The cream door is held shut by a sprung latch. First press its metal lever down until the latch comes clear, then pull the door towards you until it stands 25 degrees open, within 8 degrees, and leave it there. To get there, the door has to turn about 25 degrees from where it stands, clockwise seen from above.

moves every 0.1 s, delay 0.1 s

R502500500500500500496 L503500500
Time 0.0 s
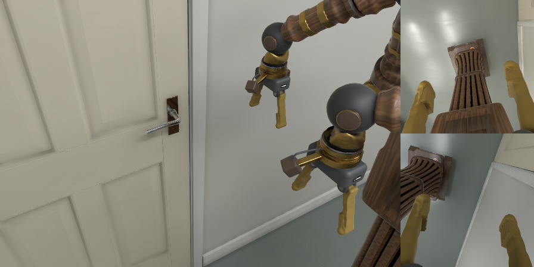C539 R542644444502600500448501586100e598546413 L553631355500600499448501586100e625560328

R496502504502499503500 L502499501
R488506507504497507496
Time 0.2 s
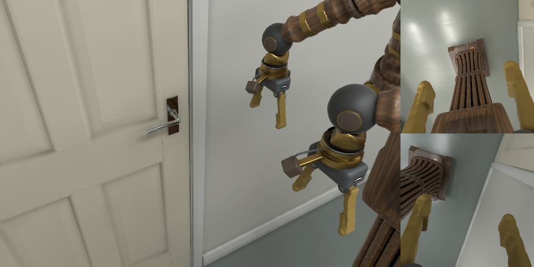C539 R542644444502600500448501586096e598546413 L553631355500600499448501586100e625560328

R478512510507495512500
R470516513509493516496
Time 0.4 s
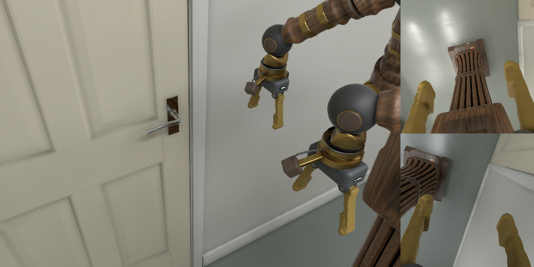C539 R540645445497600502447497585093e597546413 L553631355500600499448501586100e625560328

R466518515510493519500
R464517515511492520497
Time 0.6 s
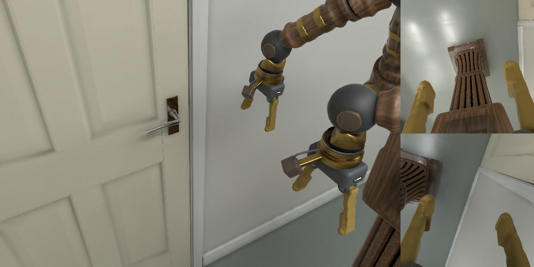C539 R534648447488599507444487582089e596546414 L553631355500600499448501586100e625560328

R464517515511492521500
R464517515511492521496
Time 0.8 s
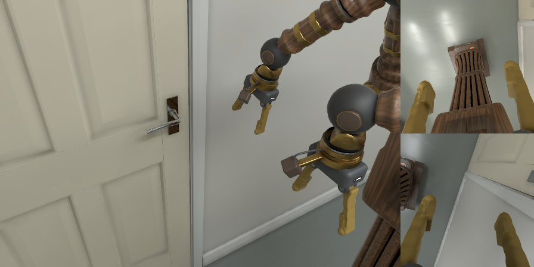C539 R528651449477596512443476578086e593546417 L553631355500600499448501586100e625560328

R464516516511492521500
R464516516511492521496
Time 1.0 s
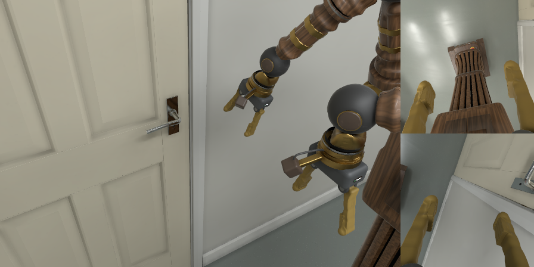C539 R522654451465592516442465574082e590545422 L553631355500600500448501586100e625560328

R465515515511492521500
R465514514511492521497
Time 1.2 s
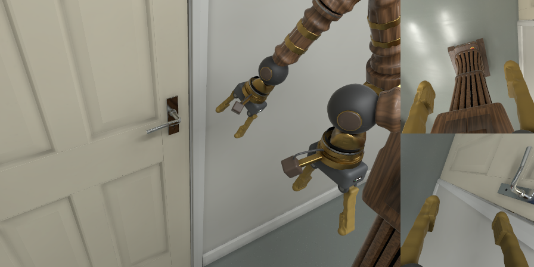C539 R515657454454586520444454569078e586545432 L553631355500600500448501586100e625560328

R466513514511492521500e453529541
R466512513511492521496e452535532
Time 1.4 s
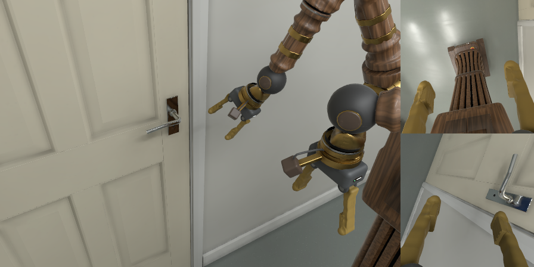C539 R509660456443579523446444563075e580547442 L553631355500600499448501586100e625560328

R466512513511492521500e452539524
R467511513511492521496
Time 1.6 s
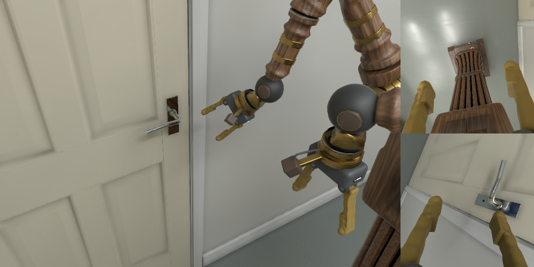C539 R503662457433571524451434557071e574551450 L553631355500600499448501586100e625560328

R468510512511492521500
R469508511511492521497
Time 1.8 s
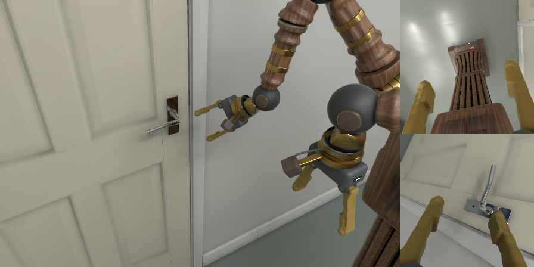C539 R498664459425561525457425550067e568557455 L553631355500600499448501586100e625560328

R470507510511492521500
R471507510511491521496
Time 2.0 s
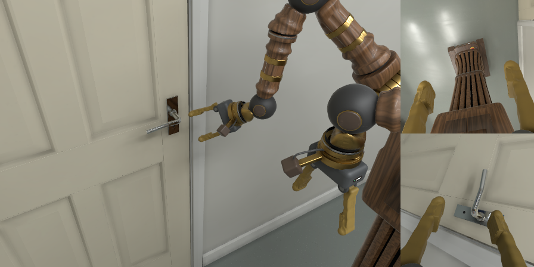C539 R492666460417550525464418544064e561563457 L553631355500600499448501586100e625560328

R475505508510492519500
R479504507509493517500e472541495
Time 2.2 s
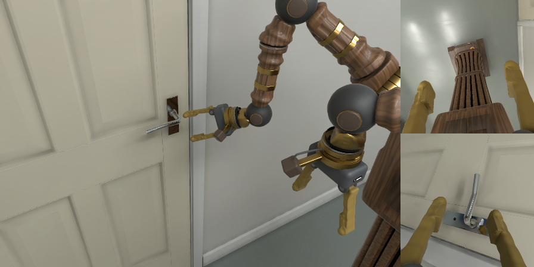C539 R487667462410538523472411537060e556570457 L553631355500600499448501586100e625560328

R486502505506495512500
hold
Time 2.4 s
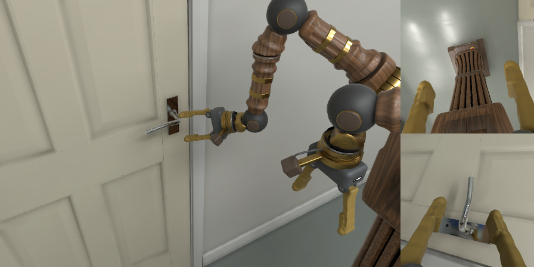C539 R483668462406528521479407532060e551576457 L553631355500600499448501586100e625560328

hold
hold
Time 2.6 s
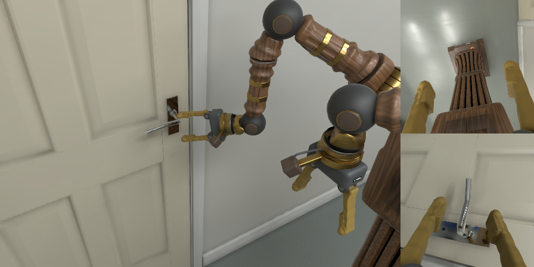C539 R482668463405525520482406530060e550580458 L553631355500600499448501586100e625560328

hold
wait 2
R502498503
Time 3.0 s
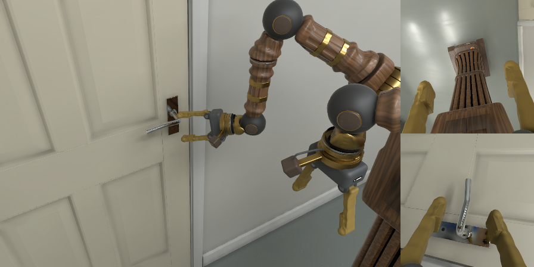C539 R482668463405524520482406530060e550580458 L553631355500600499448501586100e625560328

R503497503
hold
R502498502
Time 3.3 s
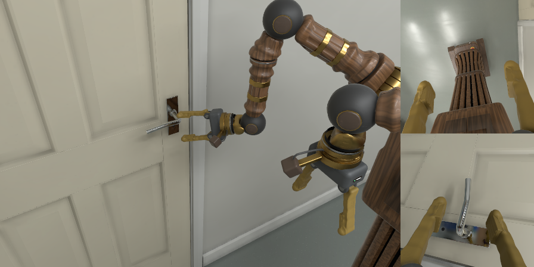C539 R482668463405524520482406530060e550580458 L553631355500600499448501586100e625560328

hold
hold
R483504505501500500495
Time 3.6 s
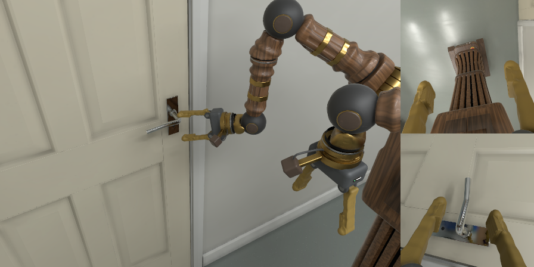C539 R482668463405524520482406530060e550579458 L553631355500600499448501586100e625560328

R466508509501500500490
R454511512
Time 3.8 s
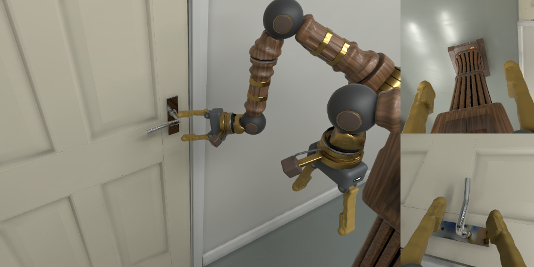C539 R481668463405524520482406530060e550580458 L553631355500600499448501586100e625560328

R455510512501500500495
R466507510
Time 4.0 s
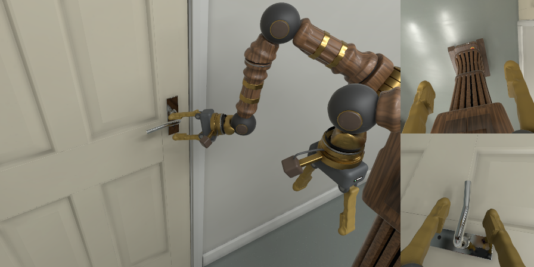C539 R473670465405524520482406529050e548583458 L553631355500600499448501586100e625560328

R477504507
R489502504
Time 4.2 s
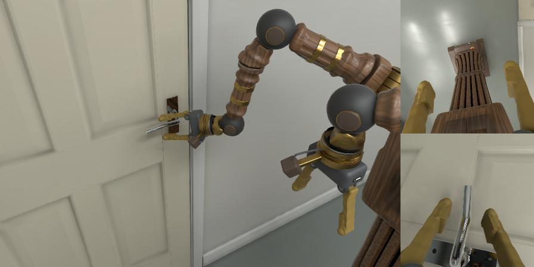C539 R466672466405524521482406529045e546586457 L553631355500600499448501586100e625560328

Re493513495
R500499502
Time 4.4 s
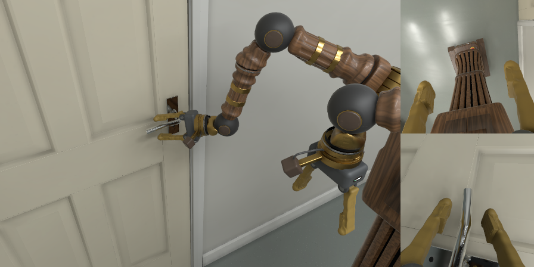C539 R463673467405524521482406529045e545588457 L553631355500600499448501586100e625560328

R501498502500500501460
R501498501500500501460
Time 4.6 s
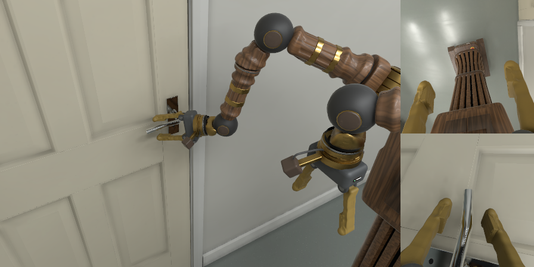C539 R463673467405524521482406529045e545588458 L553631355500600499448501586100e625560328

R502499501500500500460
R502499501500500500473
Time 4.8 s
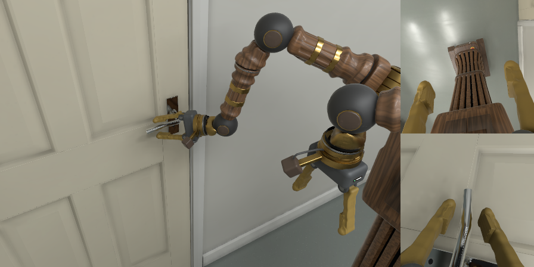C539 R463673467405524521483406529027e545588458 L553631355500600499448501586100e625560328

hold
hold
